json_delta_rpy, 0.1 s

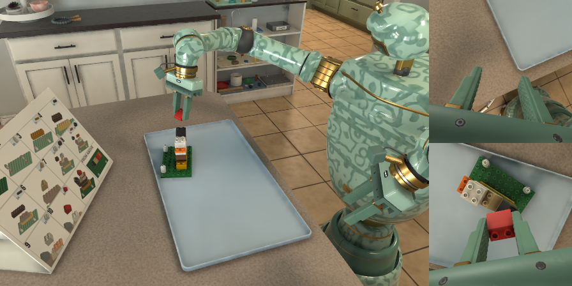R 563 -357 171, 19 6 -98, 32 -95 1, 31. L 427 195 187, 40 -41 -82, -71 -71 0, 50. Base. Camera 923 513 707, -40 -72 -57, -88 48 0

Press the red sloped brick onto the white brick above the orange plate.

{"right": {"position": {"x": 2.6, "y": 5.1, "z": 2.0}, "rotation": {"roll": 0.1, "pitch": 0.4, "yaw": 3.7}, "grip": 0.00}}
